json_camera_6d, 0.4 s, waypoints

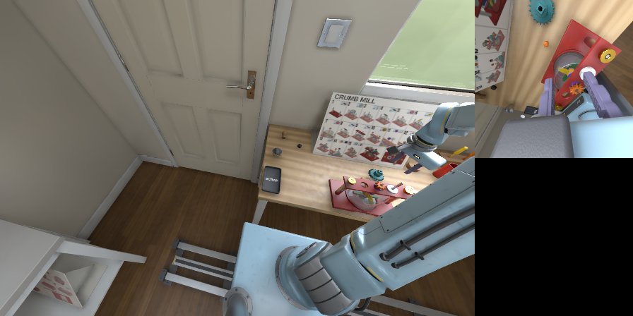R 583 11 581, 1 60 80, 43 72 -54, 42. Base. Camera 660, 0 -60 -80
{"arm": {"position": [0.583, 0.011, 0.581], "rotation": [0.903, -0.347, 0.252, 0.429, 0.723, -0.541], "gripper": 0.042}, "base": [0.000, 0.000, 0.000]}

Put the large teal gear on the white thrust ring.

{"arm": {"position": [0.656, 0.027, 0.715], "rotation": [0.846, -0.430, 0.316, 0.534, 0.679, -0.504], "gripper": 0.042}, "base": [0.000, 0.000, 0.000]}
